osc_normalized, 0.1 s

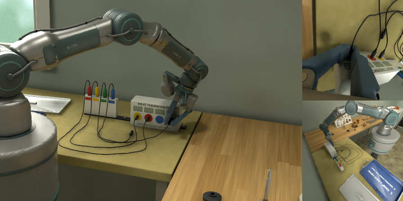R 694 -130 910, -13 34 -93, -34 87 36, 9. Base. Camera -741 -1085 1636, 76 55 -35, 60 -80 4

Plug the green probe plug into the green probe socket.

[0.002, 0.001, -0.001, 0.000, 0.000, 0.000, 1.00, 0.000, 0.000, 0.000]
